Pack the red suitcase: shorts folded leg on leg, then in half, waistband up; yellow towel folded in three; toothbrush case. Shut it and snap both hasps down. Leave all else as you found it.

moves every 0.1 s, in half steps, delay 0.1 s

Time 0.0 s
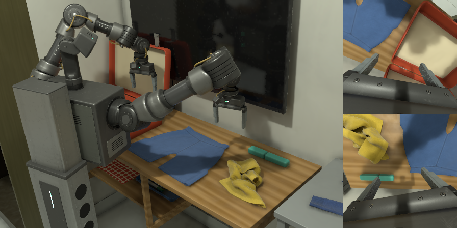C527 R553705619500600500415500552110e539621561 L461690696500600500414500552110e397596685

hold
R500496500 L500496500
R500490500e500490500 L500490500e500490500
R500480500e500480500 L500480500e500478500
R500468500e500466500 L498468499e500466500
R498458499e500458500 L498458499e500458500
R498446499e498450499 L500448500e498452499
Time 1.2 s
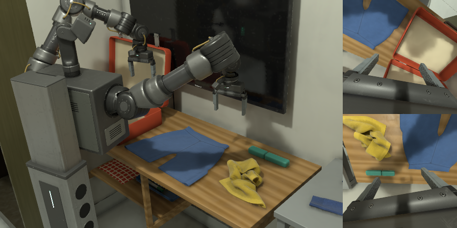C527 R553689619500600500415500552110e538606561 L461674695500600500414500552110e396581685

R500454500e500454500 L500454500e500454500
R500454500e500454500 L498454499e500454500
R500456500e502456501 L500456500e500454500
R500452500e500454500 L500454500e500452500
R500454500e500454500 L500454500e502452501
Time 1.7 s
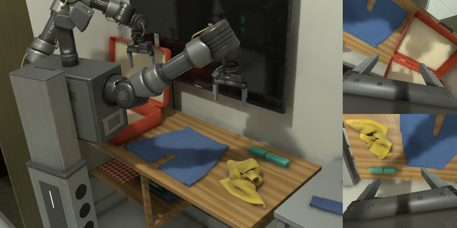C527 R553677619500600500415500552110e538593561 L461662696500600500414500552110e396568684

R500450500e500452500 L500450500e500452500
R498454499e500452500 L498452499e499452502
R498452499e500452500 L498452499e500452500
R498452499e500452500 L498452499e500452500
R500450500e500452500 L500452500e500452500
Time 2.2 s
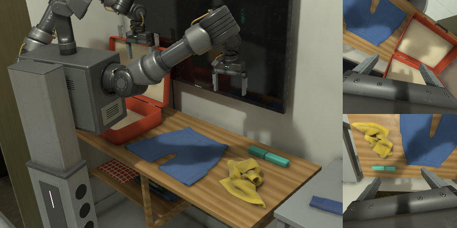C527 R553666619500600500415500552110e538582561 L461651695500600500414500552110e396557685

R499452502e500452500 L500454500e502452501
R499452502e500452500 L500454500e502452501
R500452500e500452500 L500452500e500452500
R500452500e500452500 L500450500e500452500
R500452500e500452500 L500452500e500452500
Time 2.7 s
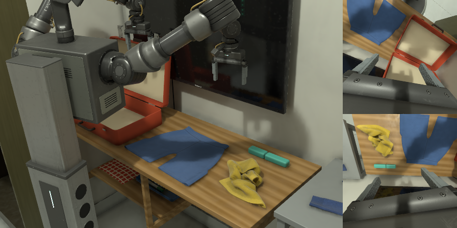C527 R553656620500600500415500552110e538573561 L461641695500600500414500552110e396548685

R498454499e502454501 L500454500e502452501
R500460500e504456500 L499460502e503454503
R500470500e504464500 L497470501e503462503
R500480500e502476501 L498482499e503476503
L500492500
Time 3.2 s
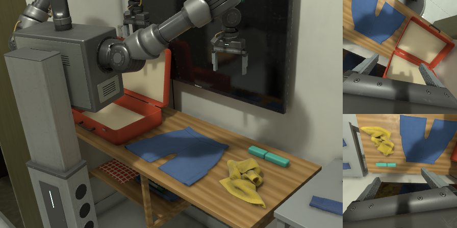C527 R553645619500600500415500552110e539561561 L461631696500600500414500552110e397536685

hold
hold
hold
hold
B500500496
B500500486
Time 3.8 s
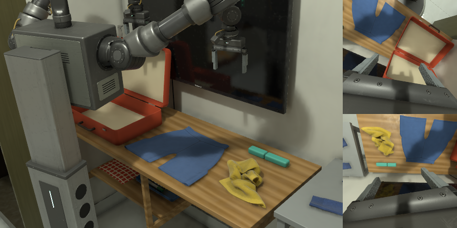C527 R553645619500600500415500552110e539561561 L461630696500600500414500552110e397536685

R500500500 B500500472
R502500496 L502498496 B500500459
B500500447
R501500494 L502498494 B500500437
B500500430
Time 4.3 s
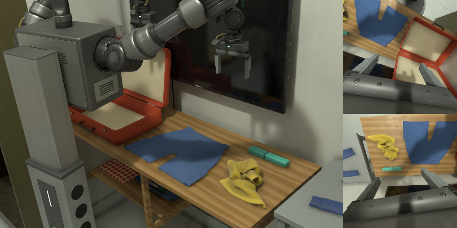C527 R554645599500600500422500563110e531561539 L473630686500600500422500562110e410536684

B500500424
R498498499 B500500421
R498498499 B500500418
B500500419
B500500421
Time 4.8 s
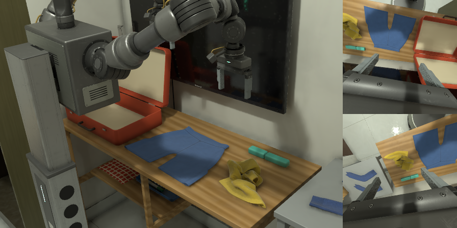C527 R548645556500600500442500581110e508561504 L493630662500600500442500581110e432536677

B500500427
B500500435
R498498504 B500500445
B500500457
R500498504 B500500469
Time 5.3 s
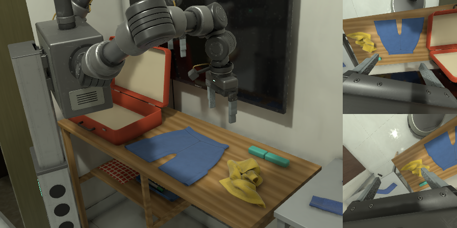C527 R532645521500600500462500593110e484561482 L504630637500600500462500593110e448536667

B500500483
R502498505 L500500504
hold
hold
R499500502
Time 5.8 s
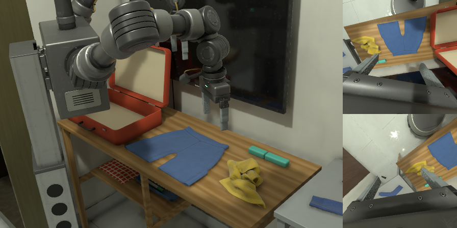C527 R529645516500600500467500594110e481561480 L506630633500600500467500594110e450536666

hold
hold
B500500496
B500500483
B500500464
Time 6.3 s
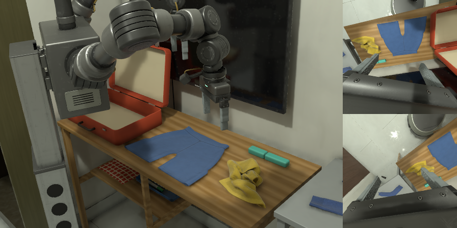C527 R529645515500600500467500594110e479561479 L506630633500600500467500594110e450536665

R497498497 B500500447
R497500492 L499498493 B500500440
B500500443
L499500497 B500500454
B500500473
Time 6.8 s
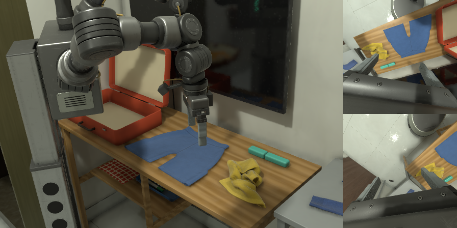C527 R510645492500600500485500599110e454561465 L510630611500600500485500599110e461536653

hold
R504498510 L502500510
hold
hold
hold
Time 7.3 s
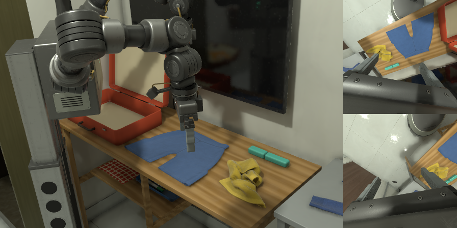C527 R508645490500600500488500599110e453561464 L510630609500600500488500599110e462536653

R497500497
hold
hold
hold
hold
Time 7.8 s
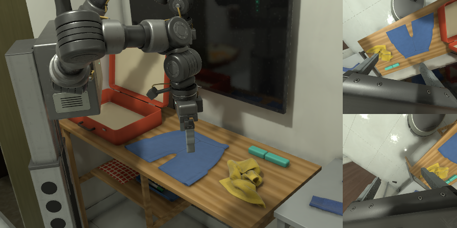C527 R507645489500600500488500599110e452561464 L510630609500600500488500599110e462536653

hold
hold
R500490500e500490500 L500490500e500490500
R499472502e500474500 L499472502e500474500
R499454502e499456502 L499454502e498458499
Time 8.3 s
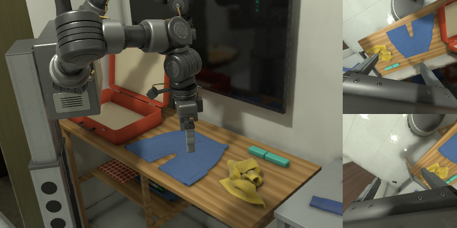C527 R507644489500600500488500599110e452559464 L510629608500600500488500599110e462534653

R499446502e499450502 L499446502e497450501
R498448499e499450502 L497448501e498450499
R500458500e501456498 L500458500e503454499
R500476500e503472499 L500478500e504470500
hold
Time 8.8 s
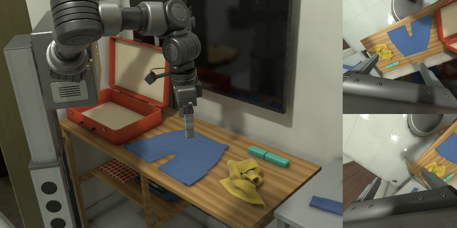C527 R507633489500600500488500599110e452549464 L510618609500600500488500599110e462523653

hold
hold
hold
hold
hold
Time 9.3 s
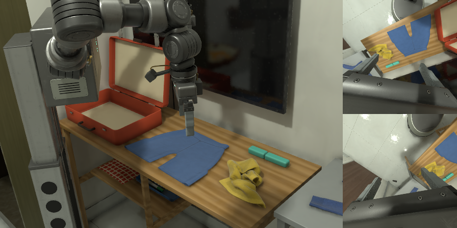C527 R507632489500600500488500599110e453549464 L510618609500600500488500599110e462523653

R502502501
R504506500503498497500
R507512499504494495500
R508516497508492492500
R510522498508490491500
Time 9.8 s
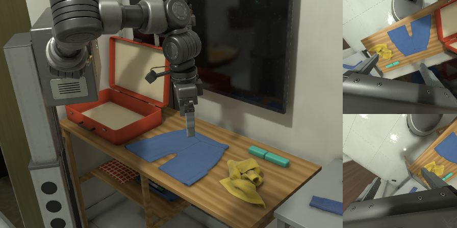C527 R508633489501600502486499599110e452550463 L510618609500600500488500599110e462523653

R516528498513486486500
R520534500513484484500
R523540501515482480500
R526544505514482478500
R528548510515482474500
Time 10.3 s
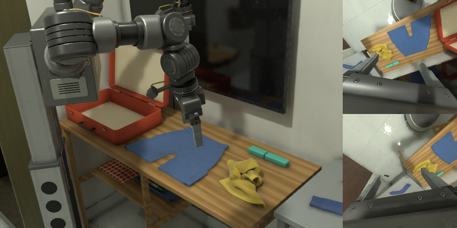C527 R512641489513598513473491596110e447564454 L510618609500600500488500599110e462523653

R533552514516480472500
R538556518516480468500
R541558522515480465500
R547560529512482462500
R551560533509482458500
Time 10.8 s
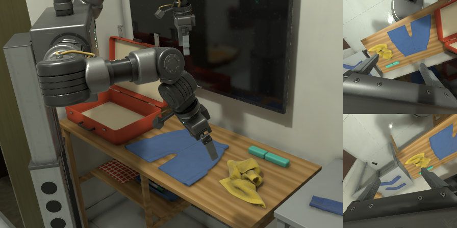C527 R521654493533590529455488589110e442589447 L510618609500600500488500599110e462523653

R555560534505486457500
R556562537504488456500e481648505
R556562537500494454500e481652518
R555566539497498455500e479660530
R550566536494504458500e477658544
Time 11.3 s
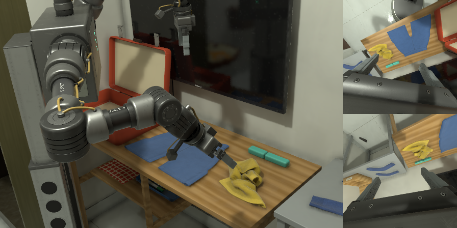C527 R534669501558573536445503583110e438622449 L510618609500600500488500599110e462524653

R544568534490510463500e478652556
R535570535487514470500e477650569
R527572538483516478500e479642580
R518574540483518484500e477638595
R507578544482520490500e475630605
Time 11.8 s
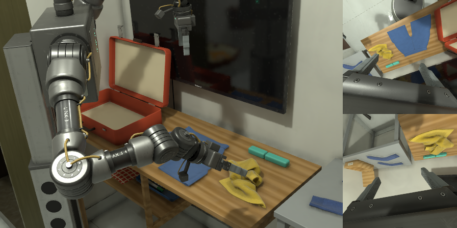C527 R543685509577559525455523586110e433656465 L510617609500600500488500599110e462523653

R496580550483520499500e476620614
R486580557483518508500e477608621
R476582566485516515500e479596626
R468580575487512521500e480584628
R460576583492508525500e481572631
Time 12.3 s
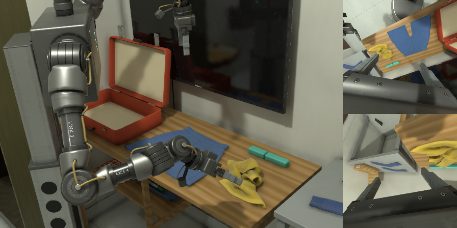C527 R541702520578562508465533588110e429676487 L510617609500600500488500599110e462523653

R455568591495504528500e483560632
R450562596496500531500e486548631
R447554604497494533500e488536625
R446544605501490533500e490526620
R445534605504488532500e491518613
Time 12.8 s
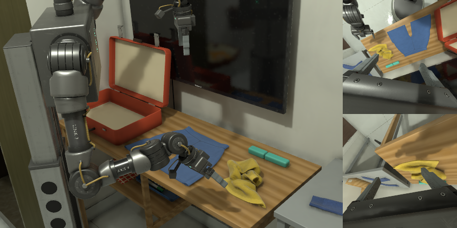C527 R529719544560580503458528586110e424691522 L510617609500600500488500599110e462523653

R445526603505488530500e489512606 L500500500
R447518599506486527500e492506596
R448512595509484525500e493502588
R454506587510484524500e496498575
R461502572507486520500e498496562
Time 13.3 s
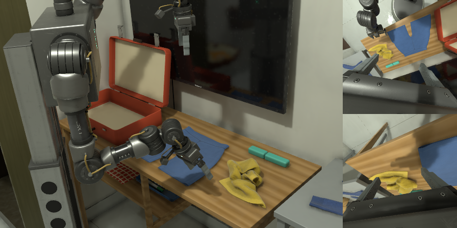C527 R517724568539591513444512582110e422693545 L510617609500600500488500599110e462523653

R466498564508488517500e497494558
R472496551508490512500
R478496543507490509500
R485496530504494506500
R493498517
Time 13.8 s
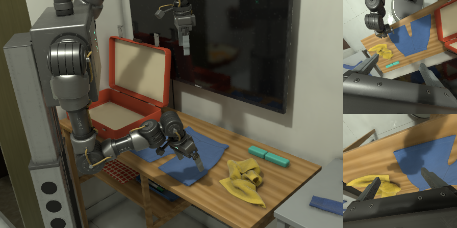C527 R510723580528594521436502577110e421691554 L510617609500600500488500599110e462523653

R498498506
hold
hold
hold
R499500502500498500500
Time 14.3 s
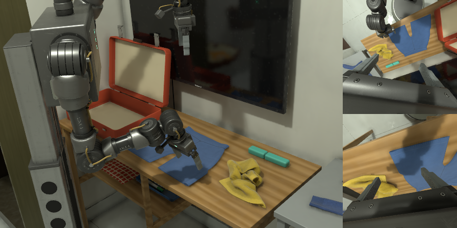C527 R509723582527594522436500576110e421691555 L510617609500600500488500599110e462523653

L500500500
R500500500 L500504496497496501500
L498512488496492500500
L499518482493488501500
L497526477490484504500
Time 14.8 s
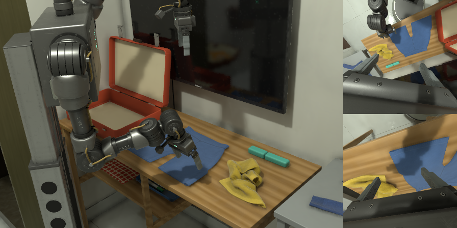C527 R509723582526594522435500576110e421691556 L510618608500600499485501599110e463524653

L497530471487480505500
L496538464484474506500
L493542456481468509500
L491546449479462513500e557552531
L489544443477456514500e561560535
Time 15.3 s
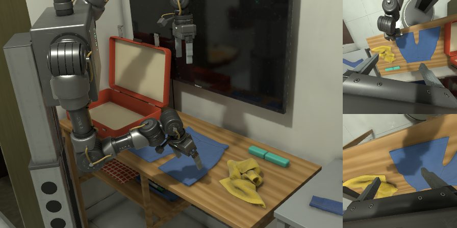C527 R509723582526594522435500576110e421691556 L509627599496599486465512593110e474533658

L490544441475450518500
L488544436471444522500
L487542434471438527500e561586541
L488536432469432532500e560598543
L491532435469428537500e558608547
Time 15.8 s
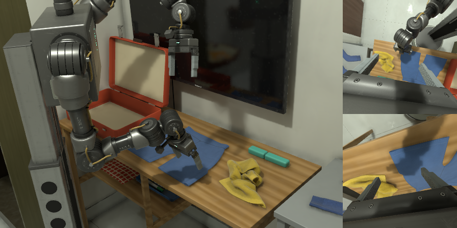C527 R509723582526594522435500576110e421691556 L507636586491593465431520569110e485546665

L496528438469422543500e553614549
L503524442467418551500e547624548
L510520450467412558500e539634551
L518518458466410564500e529638554
L526520470468408569500e519646547
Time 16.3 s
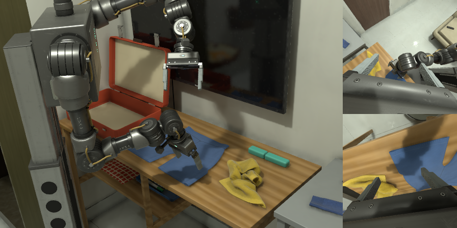C527 R509723582526594522435500576110e421691556 L507643571493575434400492503110e498580678

L536524483468406575500e510650548
L546526494468404580500e496652544
L567518491465398583500e488644528
L590500482463396578500e486626498
L609484475459392576500e485610474
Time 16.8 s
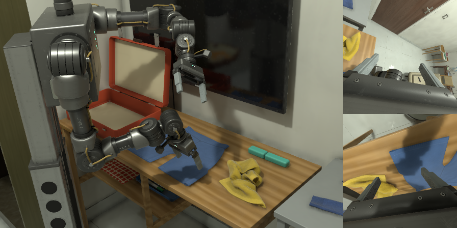C527 R509723582526594522435500576110e421691556 L516648568509557418439438451110e498608686

L618482478454390576500e482600460
L621490497451390579500e478594454
L615506521449390578500e474590454
L606524541447392578500e469588454
L591542556446394577500e467584455
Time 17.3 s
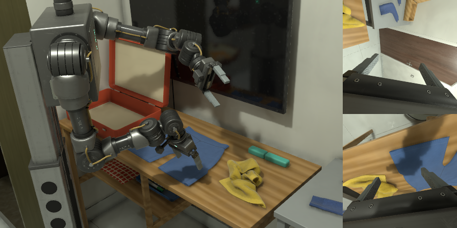C527 R509723582526594522435500576110e421691556 L545647567552545428542413475110e492635675

L578556566446394575500e463578454
L562566570448396571500e462570451
L545574569452398567500e463560445
L527582568455402564500e464552446
L511586566462404560500e467546445
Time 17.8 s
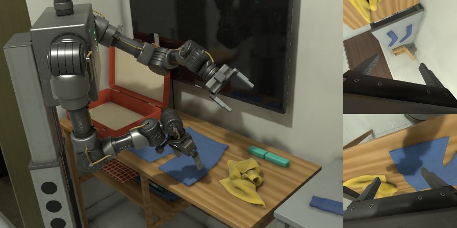C527 R509723582526594522435500576110e421691556 L560660582570557457571451551110e485649667

L497592568466408555500e465542450
L485604581469406552500e461544464
L477622610473402549500e455550487
L466638636478398547500
L459638643485404541500
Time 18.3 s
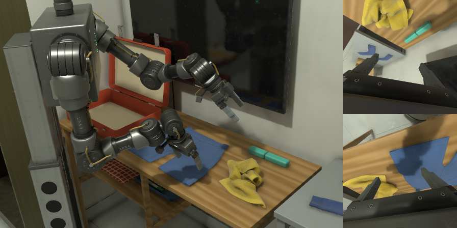C527 R509723582526594522435500576110e421691556 L559687604557582493514499599110e474663658

L450624633490414535500
L446606616495426528500
L446584590497440523500
L452566571498452519500
L464546550499466513500
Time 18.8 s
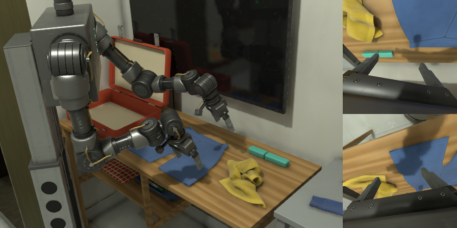C527 R509723582526594522435500576110e421691556 L547713631532594515452503588110e464672664

L476528531501478509500
L490512513
hold
hold
hold
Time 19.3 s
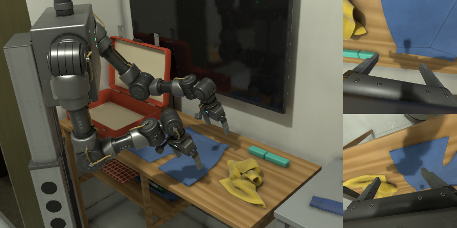C527 R509723582526594522435500576110e421691556 L543718637525595518441500581110e463674665

hold
R502506501500500500460 L505506504500500500460
R502512501500500500460 L509514508500498500460
R504520502500498500460 L514522513500496500460
R506524502500498500460 L516528513500496500460
R506526502500498500463 L517532516500496500460
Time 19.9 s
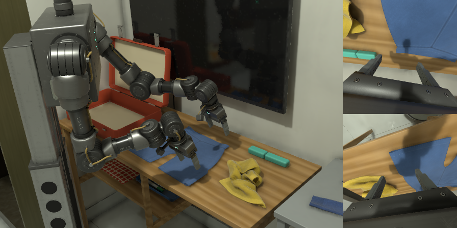C527 R510726582526594523434500575066e421691556 L545722639524595519440500580079e464672665

R504518502500498500500 L515534515500496500465
R500510500 L511524511
hold
hold
hold
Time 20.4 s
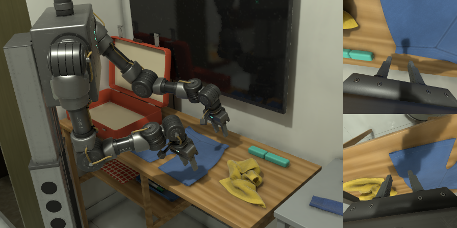C527 R510729582526594523434500575044e421691557 L547727641524595519438499579044e466671666

hold
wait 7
R502498501
R507496503499500497500
R518490510499500493500
R532482518498500488500
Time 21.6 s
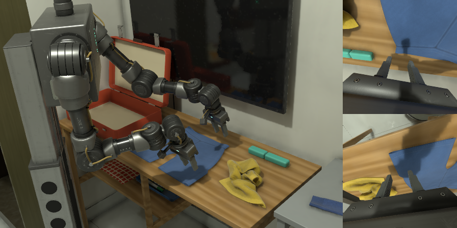C527 R511728583527594522434501575044e422691555 L547726641524595519438500579044e466671666

R543472527500500485500
R550466535502500481500
R553462544503500477500e552500459
R550462552504498476500e562498446 L500500500
R541464557508494477500e570496438
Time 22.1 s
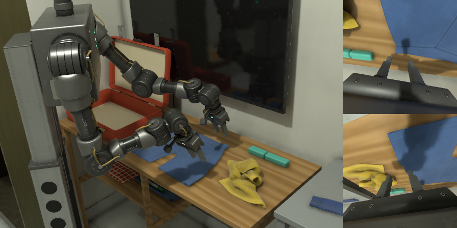C527 R520722589538590522434509575044e429692549 L547726641524595519438500579044e466671666

R530472558510492481500e571490441
R514482554510490487500e572484437
R498496545509490493500e573480436
R483512530509490499500e572474433
R471528512508490508500e568470431
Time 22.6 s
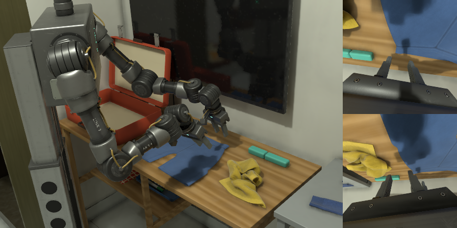C527 R526717602549582531432514572044e450688530 L547727641524595519438500579044e466671666

R463540491504492515500e566464432
R459550469500496520500e561462434
R458554452494500524500e554462438
R459552439492502525500e548462444
R462546432490504524500e540464452
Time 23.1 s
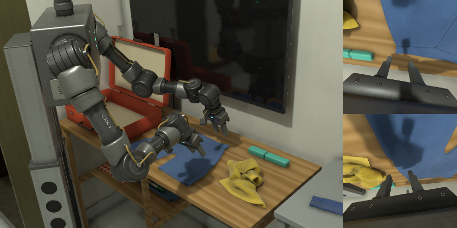C527 R517727597537587532428505570044e464679515 L547727641524595519438500579044e466671666

R466540431489506521500e533468458
R474532439490508518500e527474468
R482522455492506514500e520480478
R489512474494504508500e511488489
hold
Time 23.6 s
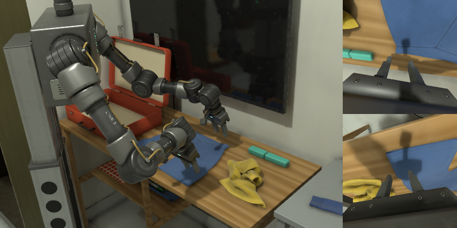C527 R511734584527593525431500573044e469674508 L547727641524595519438500579044e466671666

R499500497
R500500500
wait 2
R500502500 L502502501
R500504500 L502508501
R498508499 L506516502
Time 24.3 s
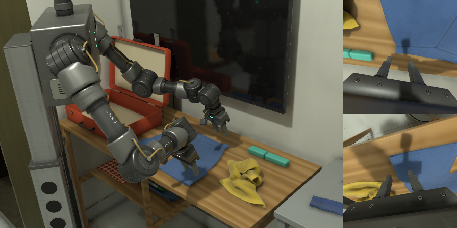C527 R511735583525594523432500573044e469674508 L547727641524595519438500579044e466671666

R498514499 L507526505498498499500
R500520500 L508534508498496499500
R500524500 L508542508
R500524500 L507546505501496498500
R500526500 L503548503
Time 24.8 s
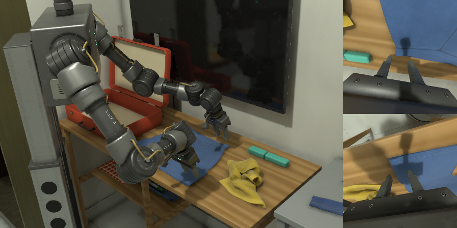C527 R511738583525594523432500573044e468674508 L549733642524595519437500578044e467670666

R500524500 L500546500
R500522500 L500540500
R499516502 L500532500
R499510502 L500522500
R499506502 L500512500
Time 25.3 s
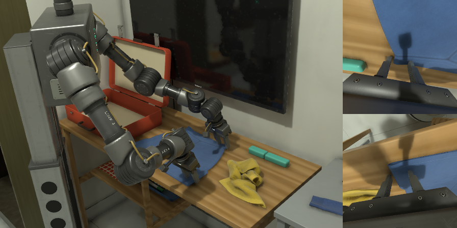C527 R511744583525594523432500573044e466675507 L549743642524595520436500577044e469668664

hold
hold
R500502500500500500497 L500502500500500500497
hold
R500504500 L500504500500500500497
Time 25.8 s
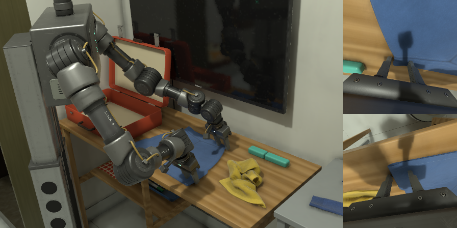C527 R511745583525594523432500573043e466675507 L549745642524595520436500577042e469668663

hold
R500504500500500500497 L501502498500500500497
hold
R501504498500500500497 L501502498498500499497
hold
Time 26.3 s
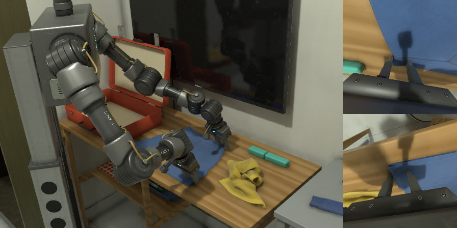C527 R511745583525594524432500573035e466675507 L549745642524595520436500577034e469668663

R501502498498500499497 L500502500500500500497
hold
R501504498498500499497 L500504500499500502497
hold
R501504498500500500497 L500502500498500499497
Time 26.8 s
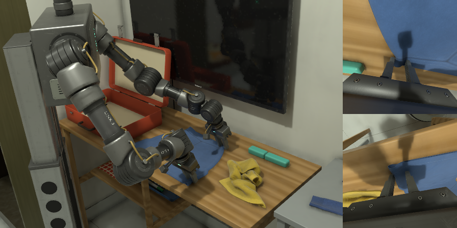C527 R511745583525594524432500573030e466676507 L549745642524595520436500577029e469668663

hold
R502504496499500502497 L500504500500500500497
hold
R501504498498500499497 L502502501500500500497
R501502498498500499500
